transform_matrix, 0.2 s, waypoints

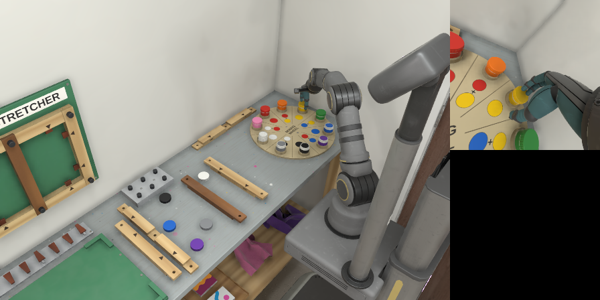R 491 -373 58, 0 0 -100, 71 -71 0, 47, tips 13 10 105, 18 69 106, 3 69 106. Base. Camera -224 878 1019, 52 -55 -65, -74 -68 -1
matrix: 0.709 0.705 0.003 0.491 0.705 -0.709 0.001 -0.373 0.003 0.002 -1.000 0.058; gripper: 0.047; thumb: 0.013 0.010 0.105; index: 0.018 0.069 0.106; middle: 0.003 0.069 0.106
base: 0.000 0.000 0.000

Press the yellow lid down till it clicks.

matrix: 0.709 0.705 0.001 0.488 0.705 -0.709 0.002 -0.370 0.002 -0.001 -1.000 0.046; gripper: 0.048; thumb: 0.013 0.009 0.105; index: 0.018 0.070 0.106; middle: 0.003 0.069 0.105
